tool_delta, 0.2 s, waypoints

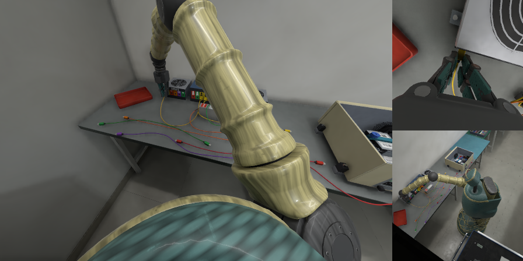R -212 470 798, 0 100 -2, 96 -1 -29, 12. Base. Head -27 46. Camera 527, 0 72 69, 100 0 0

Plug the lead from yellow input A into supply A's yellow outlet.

R508500499500501500488 B500500500 E501500
